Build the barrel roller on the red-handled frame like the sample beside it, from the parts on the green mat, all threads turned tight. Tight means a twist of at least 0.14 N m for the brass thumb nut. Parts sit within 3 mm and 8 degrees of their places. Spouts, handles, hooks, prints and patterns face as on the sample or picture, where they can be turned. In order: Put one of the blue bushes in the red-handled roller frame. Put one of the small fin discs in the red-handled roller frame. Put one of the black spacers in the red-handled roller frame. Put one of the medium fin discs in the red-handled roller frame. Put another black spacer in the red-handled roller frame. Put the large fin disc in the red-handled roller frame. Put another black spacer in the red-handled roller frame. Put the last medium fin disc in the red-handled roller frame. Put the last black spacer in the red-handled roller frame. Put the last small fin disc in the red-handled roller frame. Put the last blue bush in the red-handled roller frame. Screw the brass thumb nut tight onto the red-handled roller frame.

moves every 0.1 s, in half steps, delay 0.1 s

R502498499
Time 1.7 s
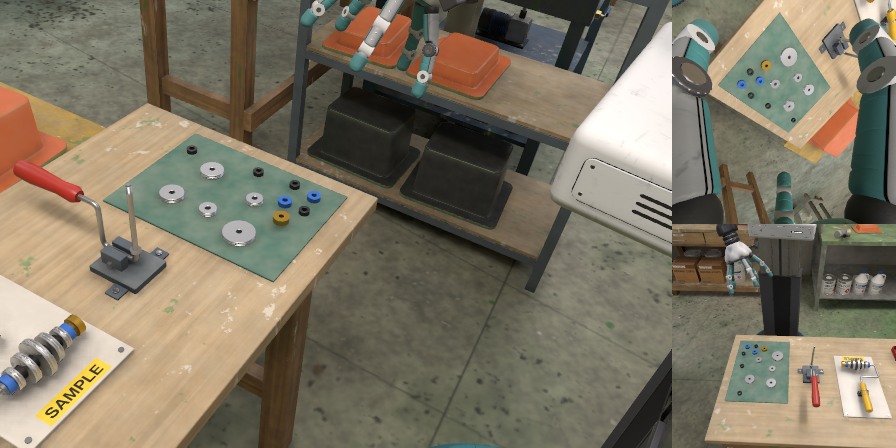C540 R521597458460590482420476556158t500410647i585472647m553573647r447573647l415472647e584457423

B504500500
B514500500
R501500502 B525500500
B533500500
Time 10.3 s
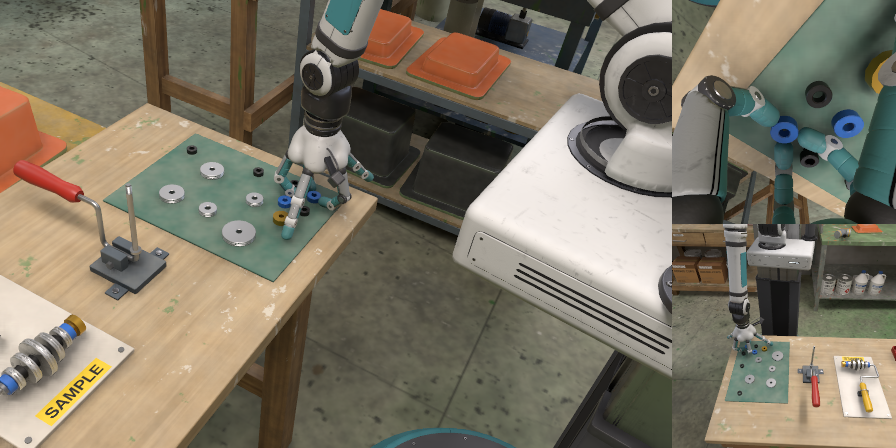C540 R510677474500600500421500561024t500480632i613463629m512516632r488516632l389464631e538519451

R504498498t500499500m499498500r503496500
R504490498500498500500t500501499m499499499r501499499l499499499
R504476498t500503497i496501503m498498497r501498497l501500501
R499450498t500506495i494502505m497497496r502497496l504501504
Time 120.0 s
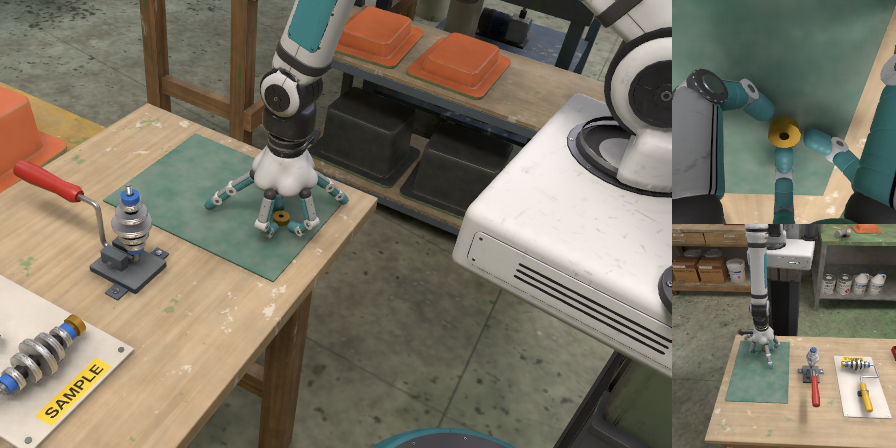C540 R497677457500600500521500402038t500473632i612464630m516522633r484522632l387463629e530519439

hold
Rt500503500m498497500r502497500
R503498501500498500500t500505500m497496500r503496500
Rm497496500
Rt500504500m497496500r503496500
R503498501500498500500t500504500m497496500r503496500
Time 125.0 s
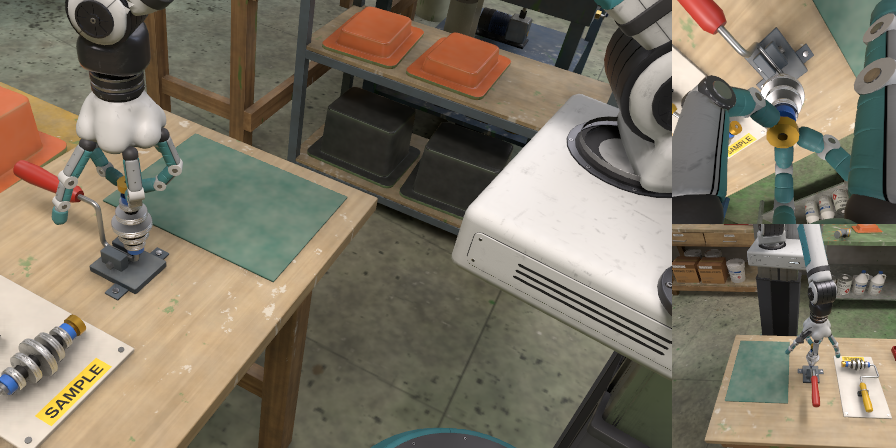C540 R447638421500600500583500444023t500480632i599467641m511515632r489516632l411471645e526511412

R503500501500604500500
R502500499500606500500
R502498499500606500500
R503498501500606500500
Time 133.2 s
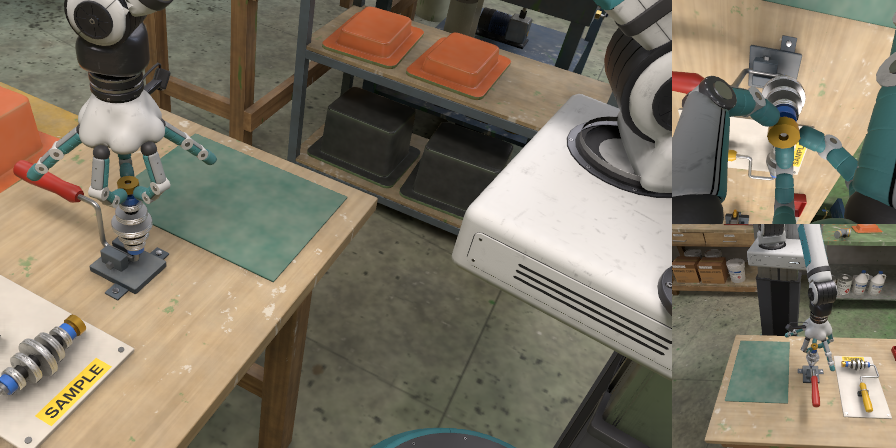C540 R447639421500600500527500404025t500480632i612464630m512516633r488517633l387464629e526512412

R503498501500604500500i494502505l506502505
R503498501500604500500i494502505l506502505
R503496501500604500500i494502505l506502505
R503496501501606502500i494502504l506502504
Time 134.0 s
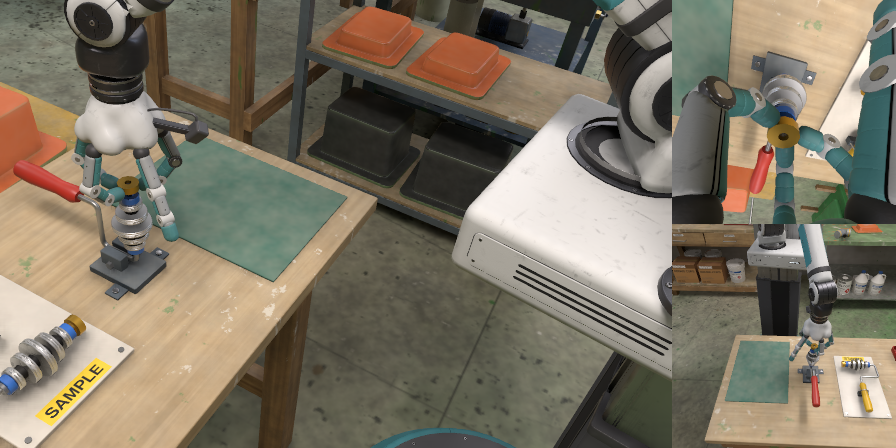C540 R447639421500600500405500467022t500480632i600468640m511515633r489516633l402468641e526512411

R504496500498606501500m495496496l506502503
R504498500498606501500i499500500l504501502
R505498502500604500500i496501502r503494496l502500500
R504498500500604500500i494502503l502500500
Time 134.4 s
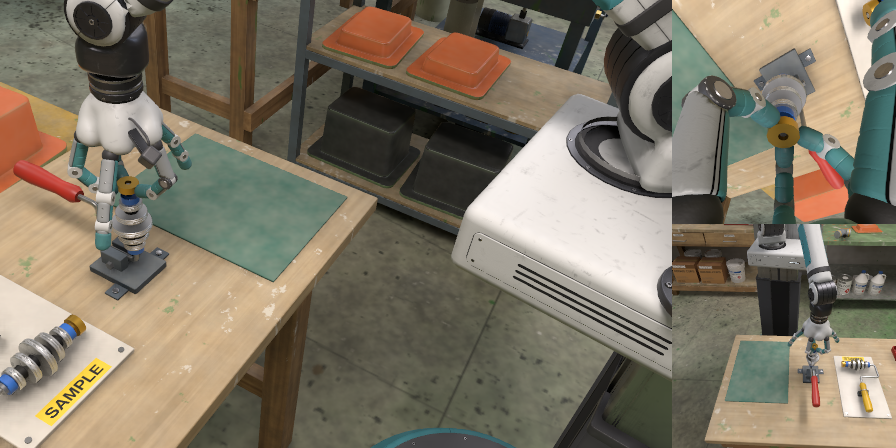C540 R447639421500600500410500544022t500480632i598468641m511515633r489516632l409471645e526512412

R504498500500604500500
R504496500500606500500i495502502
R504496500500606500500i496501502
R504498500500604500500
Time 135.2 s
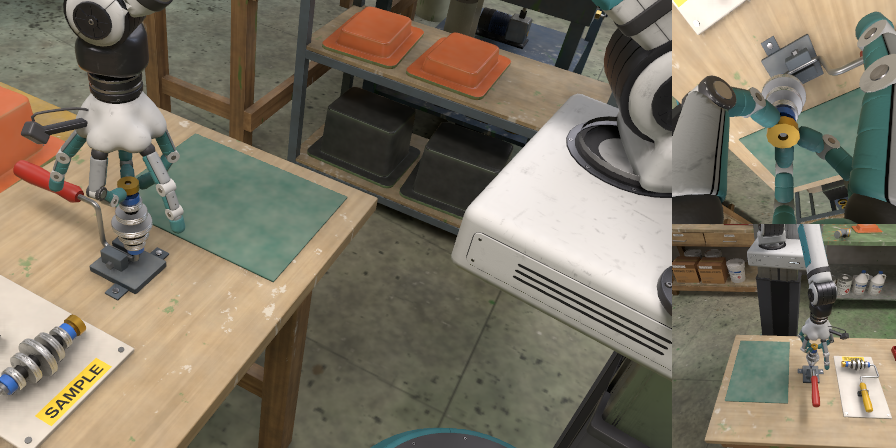C540 R447639422500600500542500591022t500480632i590471645m511515632r489516632l412471645e526512412

R504498498500604500500
R502498499500600500500
R502496499500584500500
R502496499500560500500
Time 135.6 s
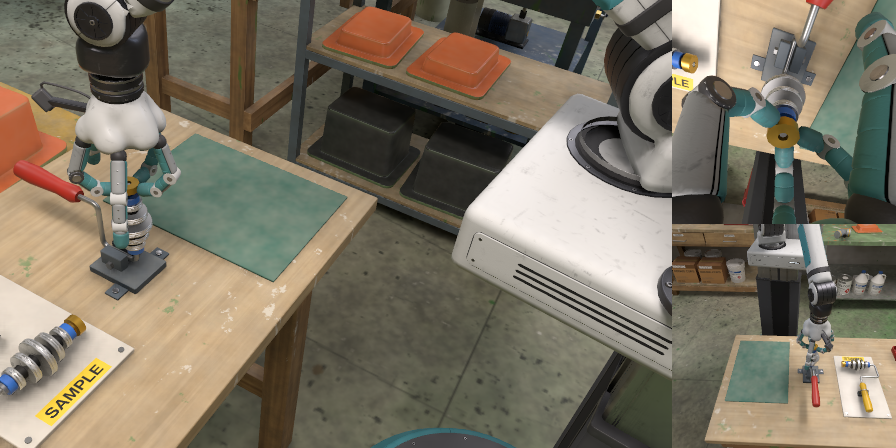C540 R447639422500600500593500536022t500480632i590471645m511515632r489516632l412471645e526512412

R503498501500532500500
Rt500506496r502494497
R502496499
hold
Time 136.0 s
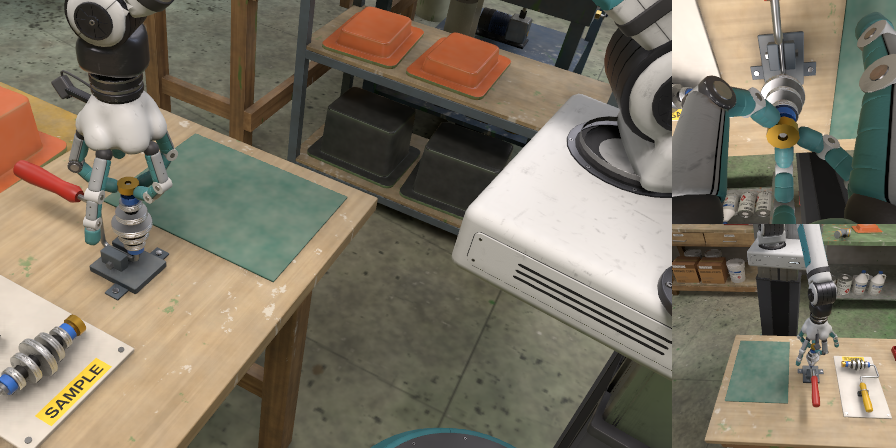C540 R447639421500600500600500508022t500480632i590471645m511515632r489516632l412471645e526512412

Rt500505497m497497497r502495497
Rt500502499m499499499r501498499
Rt500499500m501500500r500501500
hold
R503498501500498500500t500499500m500501500r499500500
Rt500499500r499500500
Rt500496499i503499499m502503499r497503499l497499499
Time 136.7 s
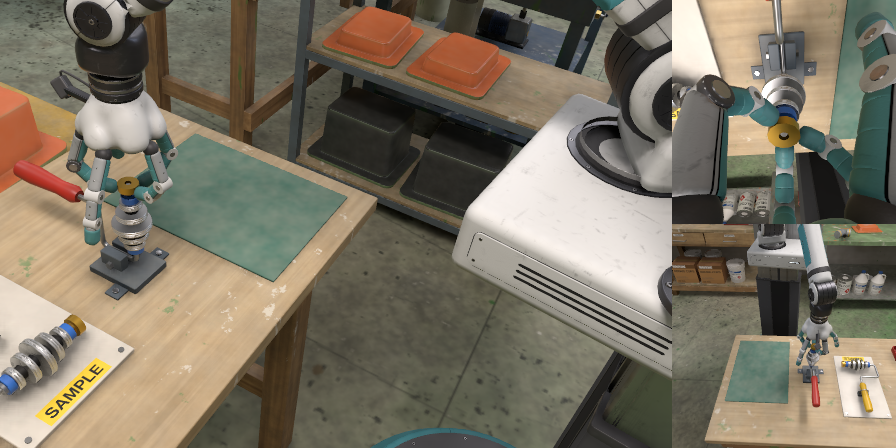C540 R447639421500600500600500509026t500479632i590471645m512516633r488517633l412471645e526512412

R503498501501498502500t500496500m503504499r497504499
R503498501501494502500t500498500
R504498500500476500500i510497494m501502500r499501500l489497494
R504498500500452500500i512496492l485495491
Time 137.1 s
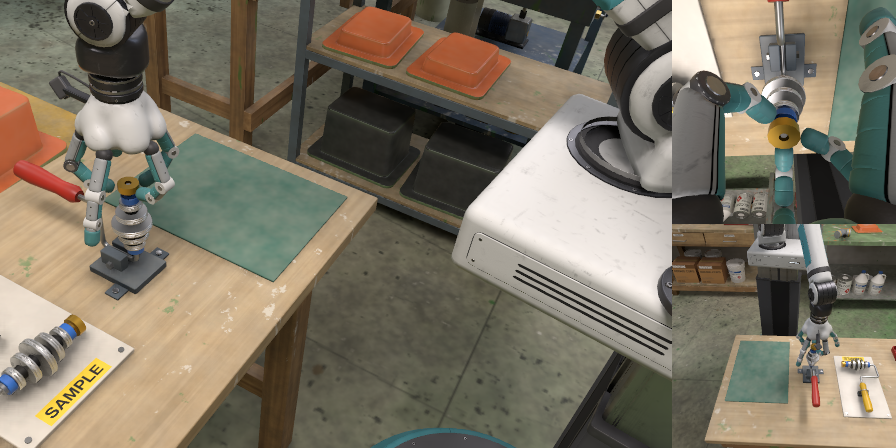C540 R447639421500600500599500511033t500475632i592470644m514520632r485520632l409470644e526512412

R503498501500426500500i512496492l485495490
R503496501500406500500t500499500i511496491l488496491
R503498501500398500500i509497492l492498493
R504498500500396500500i507498494
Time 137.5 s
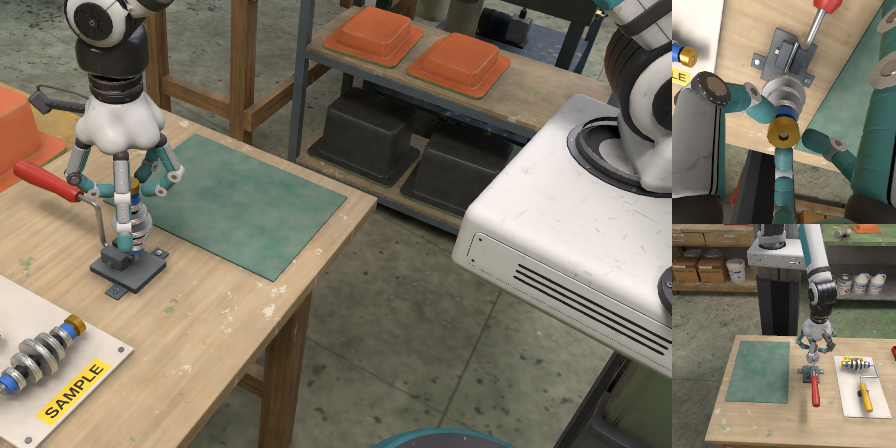C540 R447639421500600500581500559034t500476632i606465635m515521632r485520632l393465634e526512412

R504498500500396500500
R503496501500396500500l496499496
R503498501500394500500l496499496
R503498501500394500500
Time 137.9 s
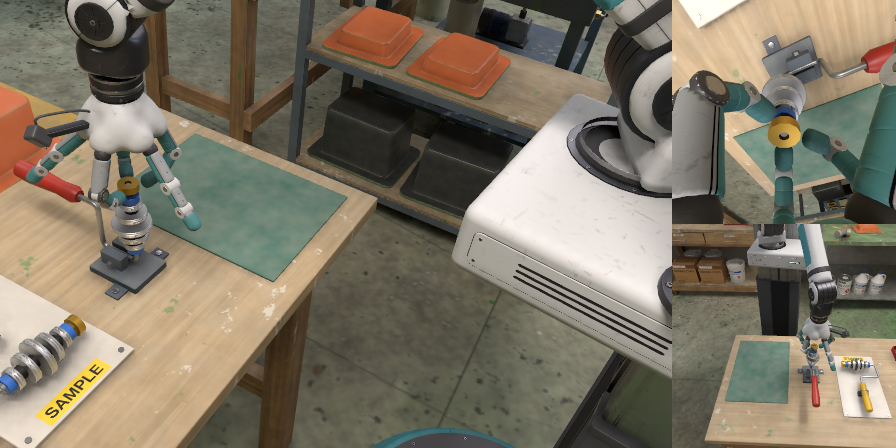C540 R447639421500600500517500599034t500475632i613463629m514521632r485520632l391465633e526512411

R503498501500396500500
R503498501500396500500
R503498501499396498500
R504498500499396498500
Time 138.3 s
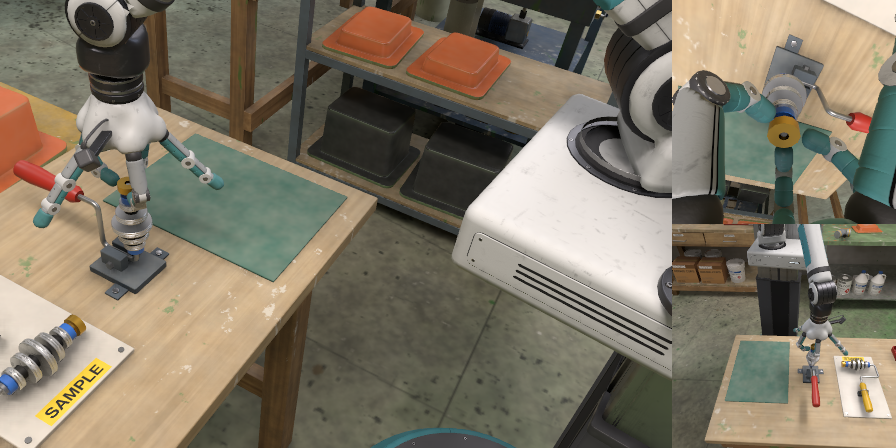C540 R447639421499600500443499582034t500475632i613463629m514521632r485520632l391465633e526512412

R502498499500396500500
R502496499500396500500
R503496501500396500500
R503498501498396501500
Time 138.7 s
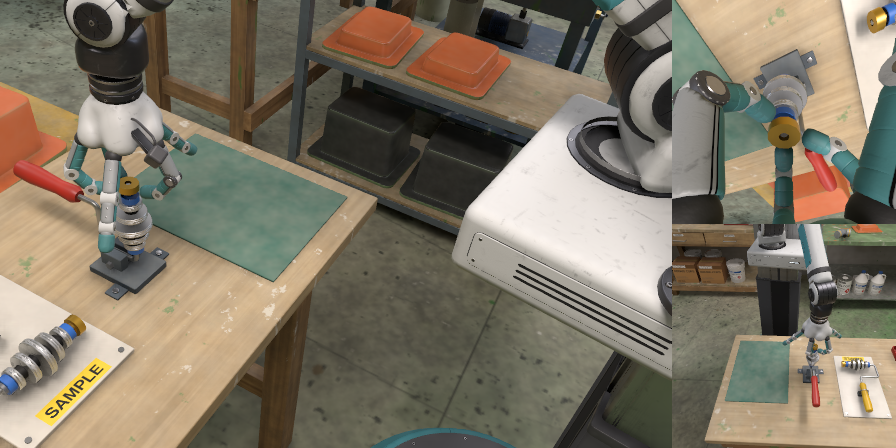C540 R447639421500600500402500518034t500475632i613463629m514521632r485520632l391465633e526512411

R503498501498394501500
R503498501500394500500
R503498501500396500500
R504498498500396500500
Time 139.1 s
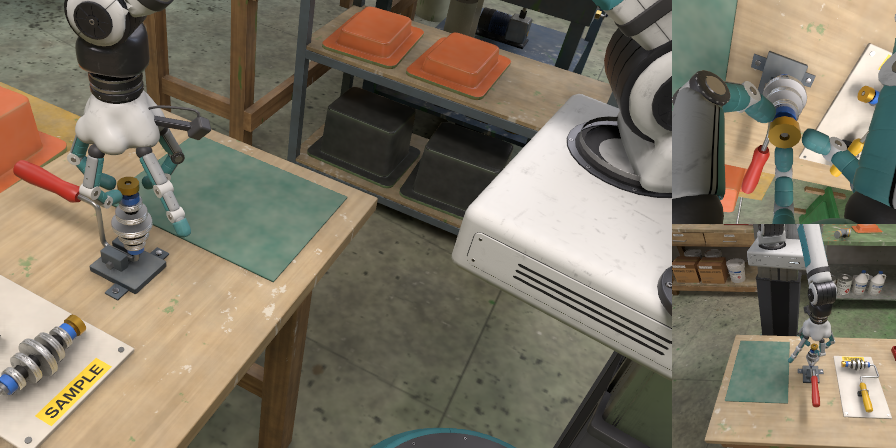C540 R447639422500600500417500444034t500475632i613463629m514521632r485520632l391465633e526512412

R503498501501396502500
R503496501501396502500
R503496501500396500500
R504498500500398500500
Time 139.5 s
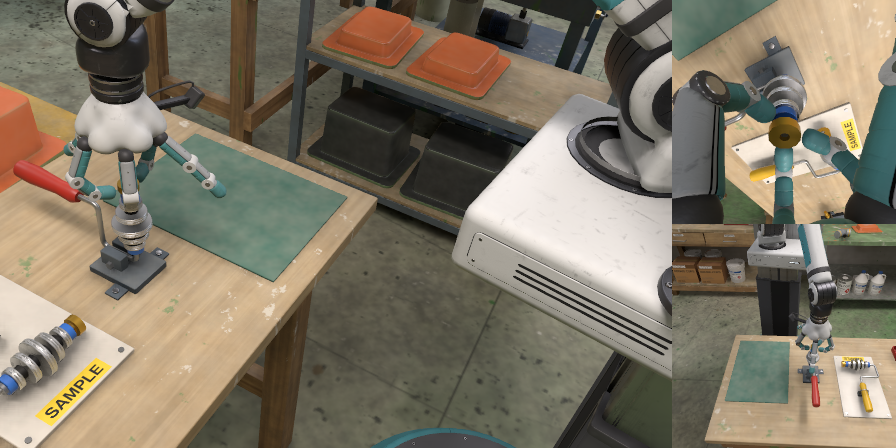C540 R447639421500600500480500402034t500475632i613463629m514521632r485520632l391465633e526512412

R504498500500416500500
R503498501500440500500
R502498499500468500500
hold
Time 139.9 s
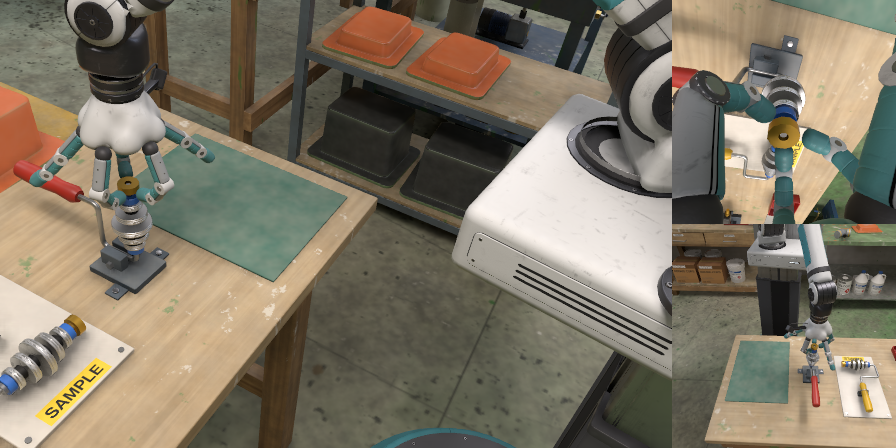C540 R447639421500600500541500409034t500475632i613463629m514521632r485520632l391465633e526512412

hold
hold
Rt500503500m499497500r502498500
Rt500504500m498496500r503496500
R503496501500502500500t500504500
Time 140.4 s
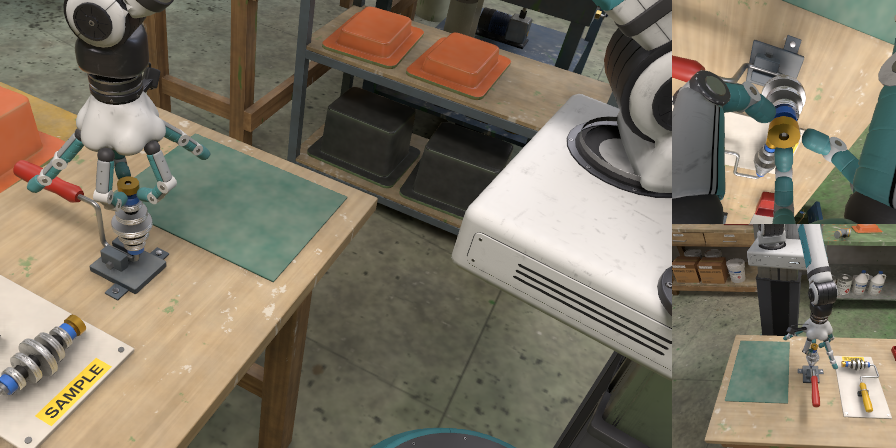C540 R447639421500600500545500411033t500475632i613463629m514520632r485520632l391465633e526512411

Rt500504500m497496500r503496500
R503498501500502500500t500504500r503496500
R503498501500506500500t500499500m499499500r500500499
R503498501500526500500t500501499i499500501m499499499r501498498l497499497
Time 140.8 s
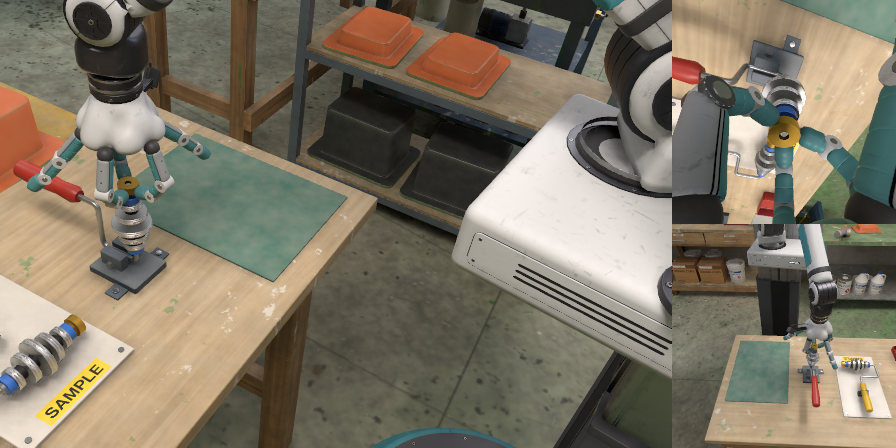C540 R447639421500600500544500410025t500480633i613463629m512516633r488516633l391465633e526512411

R503498501500550500500t500504497i495502505m497497497r503496496l500499499
R503498501501574502500t500506497i494502505l503501502
R503498501501594502500t500505497i494502505m496496497r503495497l505501504
R503498501500602500500t500505497i494502505m496496497l504501503
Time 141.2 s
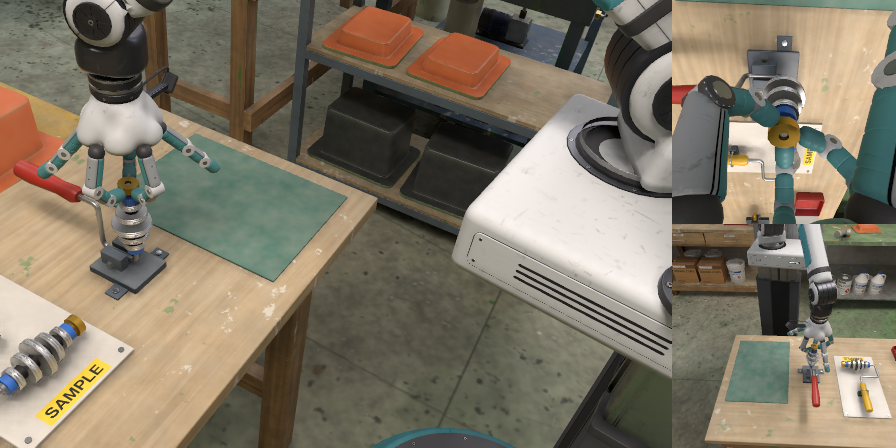C540 R447639421500600500511500401024t500480632i609465633m512516632r489516632l394466635e526512411

R503498501500604500500i494502505l502501502
R503498501500606500500i494502505r503495497l501501501
R503498501500606500500i494502504
R503498501500604500500i497501502l501500500
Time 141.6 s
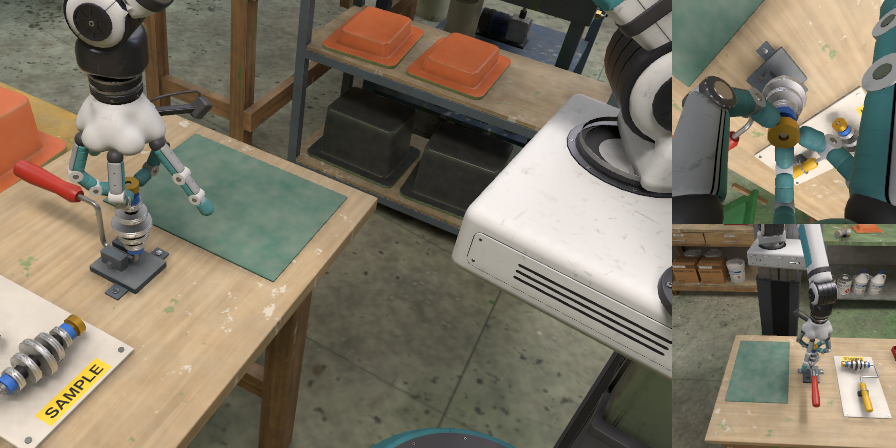C540 R447639421500600500439500421023t500481632i602467638m512515632r489516632l399467640e526512411

R503498501501604502500
R503498501501606502500i498501501m495497497
R503498501500606500500l504501502
R503498501498604501500i497501502l506502503
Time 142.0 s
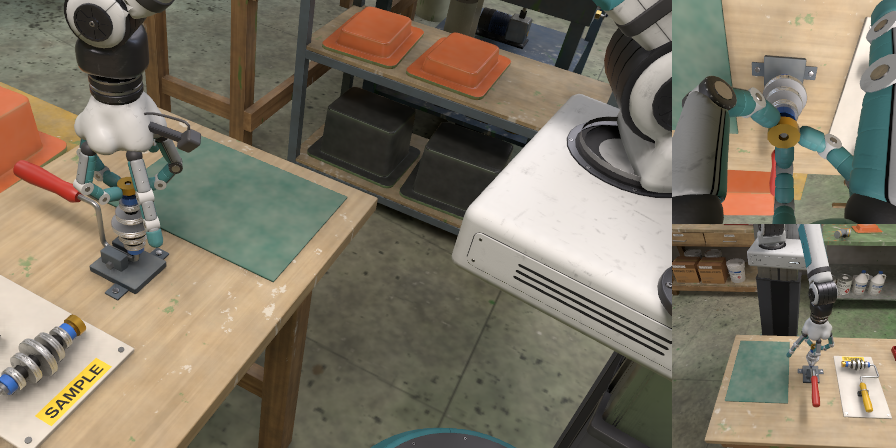C540 R447639421500600501401500487023t500481632i599468641m512515632r489516632l401468640e526512411

R503498501498604501500i496501502l506502504
R503496501500604500500l506502503
R503498501500604500500
R503498501500604500500i498501501l502501501
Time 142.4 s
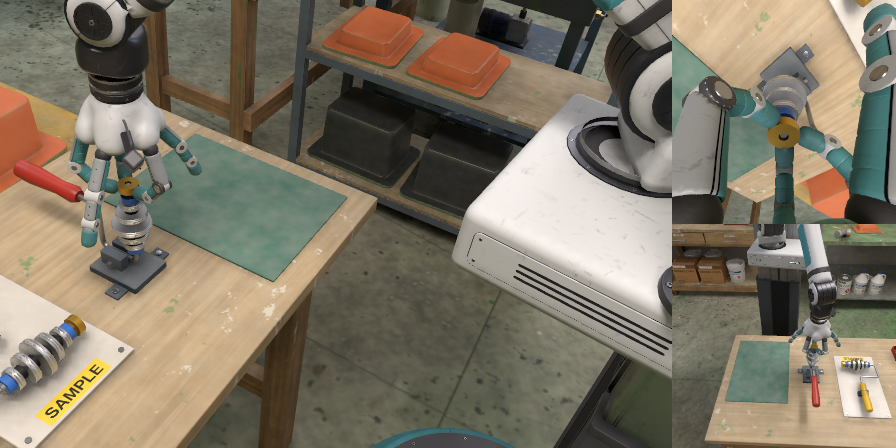C540 R447639421500600500420500560023t500481632i594470643m512515632r489516632l407470644e526512412

R504498500500606500500i498501501l502501501
R504498500500606500500
R504498500501604502500
R503498501500604500500i498500501
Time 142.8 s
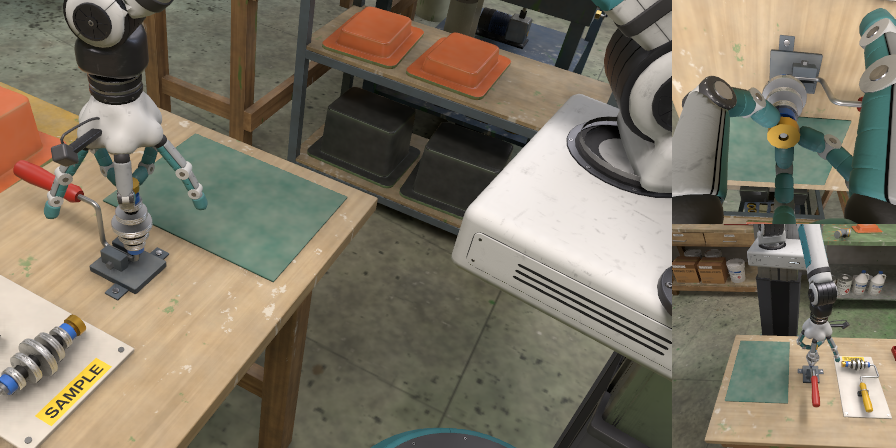C540 R447639421500600500485500599023t500481632i592470644m512515632r489516632l410471645e526512412

R504498500500606500500
R504498500500606500500
R504498500500604500500
R503498501500604500500
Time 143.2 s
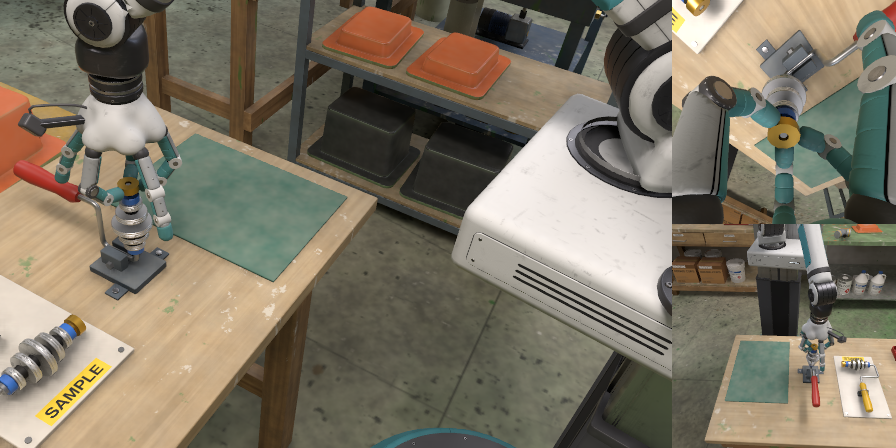C540 R447639421500600500559500581023t500481632i590470645m512515632r489516632l411471645e526512412

R503498501501602502500
R503498501501584502500
R504496500500560500500
R503498501500532500500
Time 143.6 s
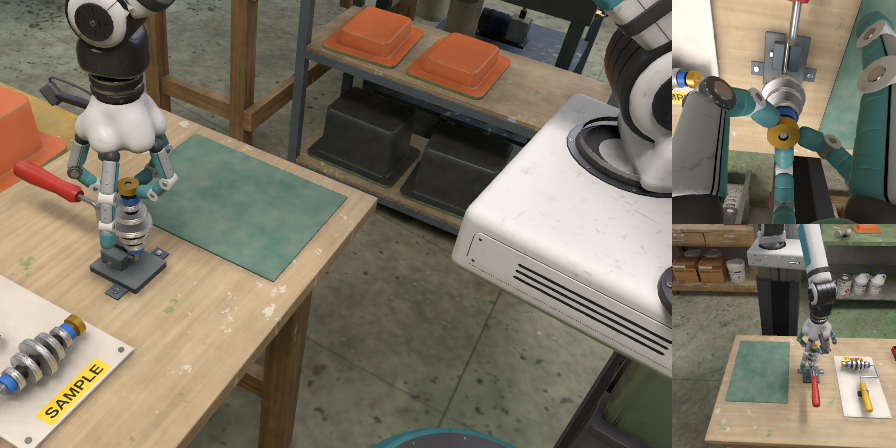C540 R447639421500600500598500522023t500481632i590470645m512515632r489516632l411471645e526512412

Rt500504497m495498497r502496498
Rt500503497
Rt500503498m496499498r501497498
Rt500502498m498499498r501498498
